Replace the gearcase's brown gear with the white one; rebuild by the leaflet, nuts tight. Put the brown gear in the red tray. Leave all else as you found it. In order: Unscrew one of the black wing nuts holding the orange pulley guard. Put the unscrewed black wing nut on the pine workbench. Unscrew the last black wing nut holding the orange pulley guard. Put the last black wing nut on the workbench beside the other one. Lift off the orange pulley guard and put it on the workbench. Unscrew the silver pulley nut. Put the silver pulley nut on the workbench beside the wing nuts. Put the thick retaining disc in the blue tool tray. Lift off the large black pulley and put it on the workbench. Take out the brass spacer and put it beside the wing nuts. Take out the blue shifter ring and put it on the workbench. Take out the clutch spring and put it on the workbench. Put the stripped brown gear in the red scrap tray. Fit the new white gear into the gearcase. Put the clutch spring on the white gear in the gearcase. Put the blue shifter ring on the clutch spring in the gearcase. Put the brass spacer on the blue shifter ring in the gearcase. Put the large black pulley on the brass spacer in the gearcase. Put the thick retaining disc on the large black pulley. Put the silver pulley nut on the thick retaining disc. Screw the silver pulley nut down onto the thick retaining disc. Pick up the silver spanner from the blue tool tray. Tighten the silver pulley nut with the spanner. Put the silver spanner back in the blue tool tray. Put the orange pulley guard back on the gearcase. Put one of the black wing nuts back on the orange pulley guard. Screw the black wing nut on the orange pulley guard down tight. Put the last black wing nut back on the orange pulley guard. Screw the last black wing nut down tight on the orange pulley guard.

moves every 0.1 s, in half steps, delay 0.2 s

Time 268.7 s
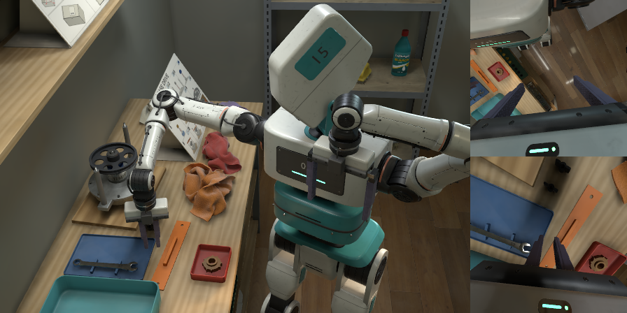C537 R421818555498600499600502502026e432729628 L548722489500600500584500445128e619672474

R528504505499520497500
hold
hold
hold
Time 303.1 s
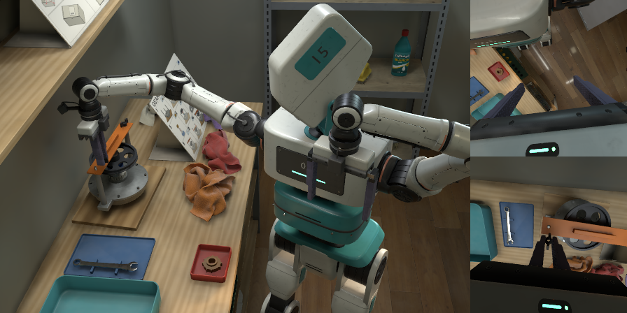C537 R376765599500600500505500600017e438720635 L548721489500600500584500445128e620672474

hold
hold
hold
hold
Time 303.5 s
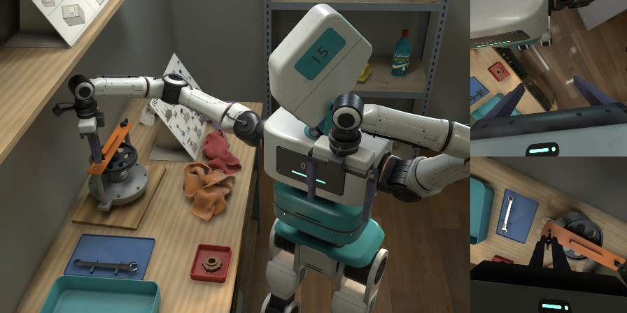C537 R374764599500600500488500599017e437721633 L548722489500600500584500445128e620672474

R485508499
R473516497
R478520497
R488518498
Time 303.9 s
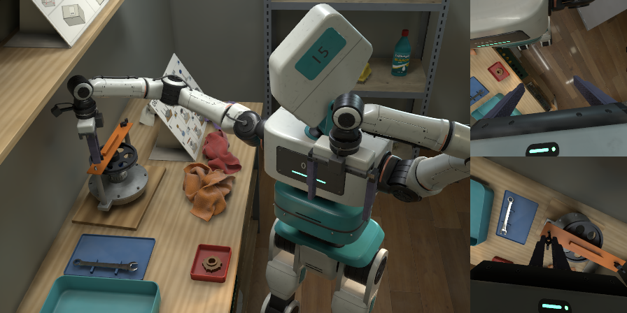C537 R372765599501600499489501599017e435723631 L548722489500600500584500445128e620672474

R496516499501500503500
R500516500
R500516500
R499516502
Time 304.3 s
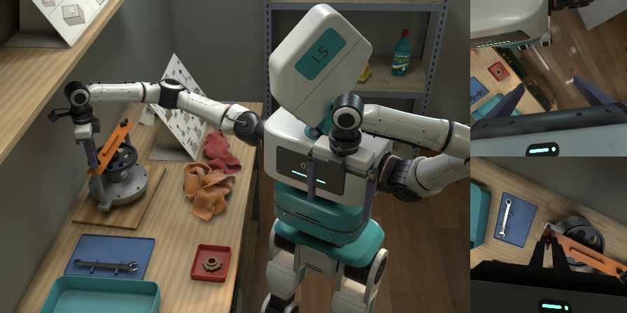C537 R370769599500600500489500599017e435723631 L548721489500600500584500445128e620672474

R500510500
hold
hold
R500504500500546500500
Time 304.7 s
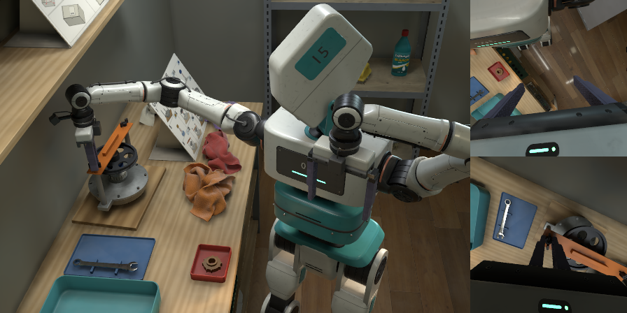C537 R370771599500600500489500599017e435722632 L548722489500600500584500445128e620672474

R500504500500594500500
R500504500500610500500
R500504500500602500530
R500504500500564500500
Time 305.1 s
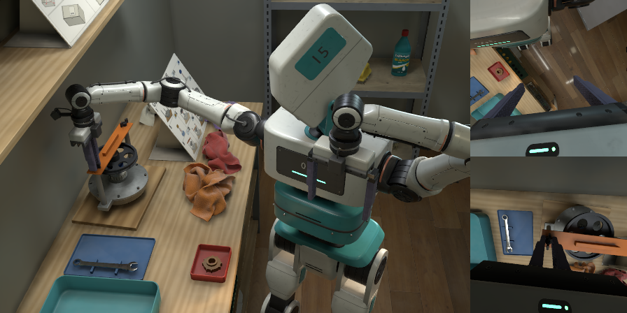C537 R370771599500600500542500591017e435722632 L548722489500600500584500445128e620672474

hold
R500502500500504500500
hold
hold
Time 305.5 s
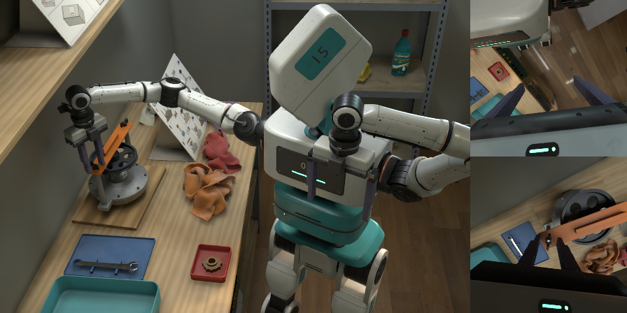C537 R370772599500600500566500575047e435722632 L548722489500600500584500445128e620672474

R500498500498502499500
R503496499498514499500
R506490496500524500500
R508488494502528501500
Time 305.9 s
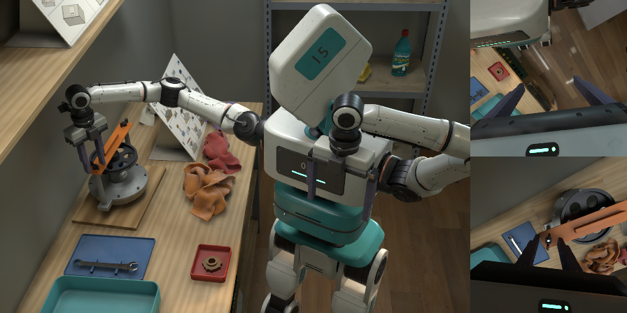C537 R370771599500600500570500572047e435722632 L548721489500600500584500445128e620672474

R508488494500530500500
R508488496500532500500
R506490502500528500500
R497494528500516500500
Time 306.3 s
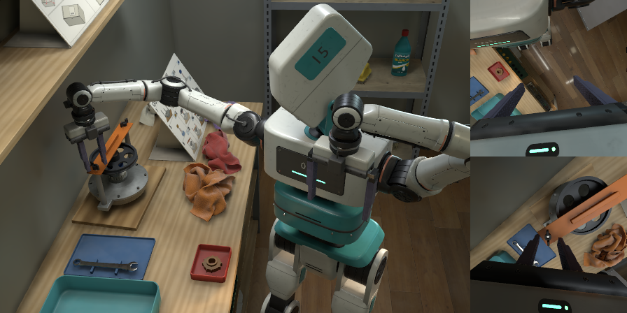C537 R372768598500600500584500554047e436722632 L548721489500600500584500445128e620672474

R491498556
R510500556
R536500538
R554500504
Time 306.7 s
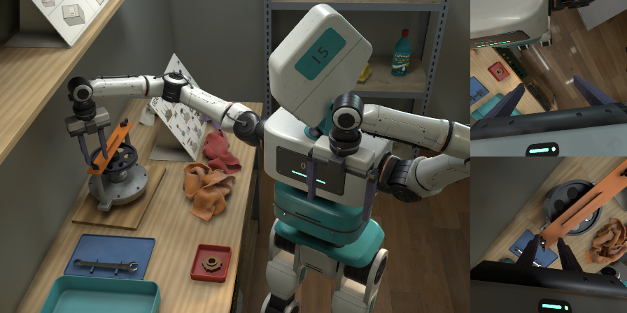C537 R372768606500600500588500548047e440717636 L548722489500600500584500445128e620672474

R555500468501500498500
R529500445
R499500436
R466502457
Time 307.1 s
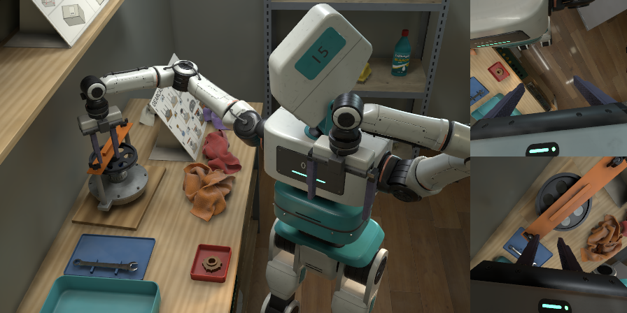C537 R382768602500600501588500548047e445714641 L548721489500600500584500445128e619672474

R447502488498500499500
R447502524
R462502555
R493500563
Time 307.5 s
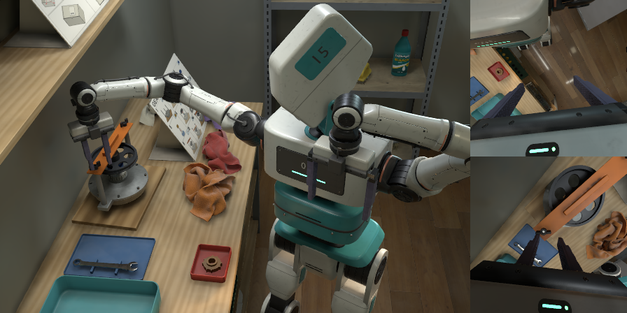C537 R373768598501600500588499548047e436721633 L548722489500600500584500445128e620672474

R525500551
R549498517
R558498484
R541500453
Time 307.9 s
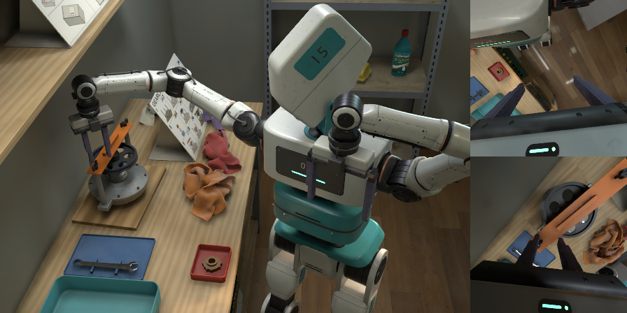C537 R376768608500600500588500548047e443714640 L548722489500600500584500445128e620672474

R513500437
R478502448
R451502477
R445502513
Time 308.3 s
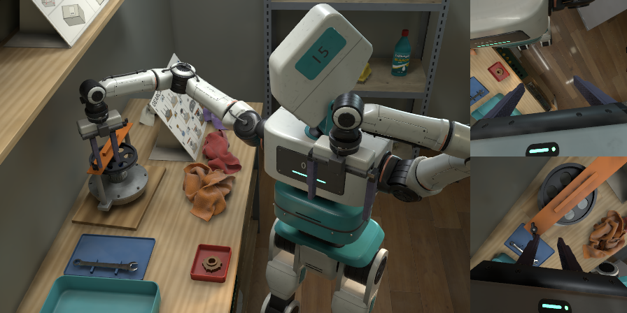C537 R380768597500600501588500548046e441716638 L548722489500600500584500445128e620672474

R453502545
R483502562
R516500558
R543498529
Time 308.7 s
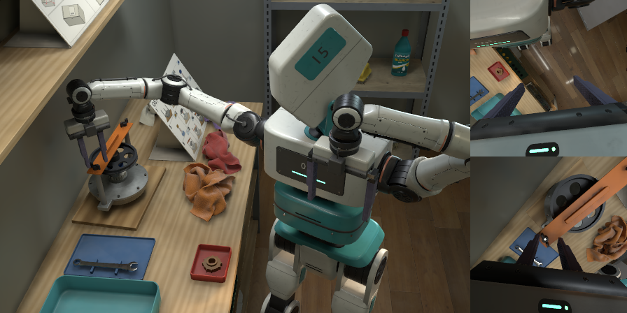C537 R371768604501600500588499548047e438719634 L548722489500600500584500445128e620672474

R558498499
R549500462
R524500441
R488500441
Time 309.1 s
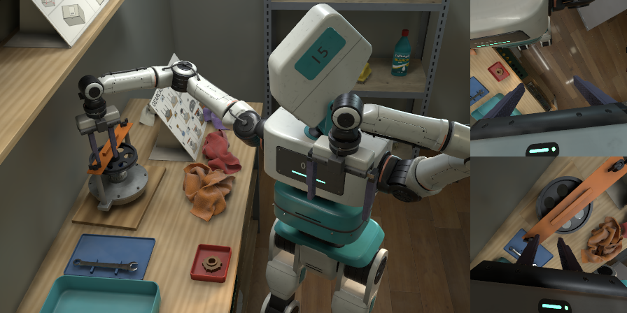C537 R381768605499600501588500547047e445713641 L548721490500600500584500445128e619672474

R458502462
R446502498
R448502535
R474502559
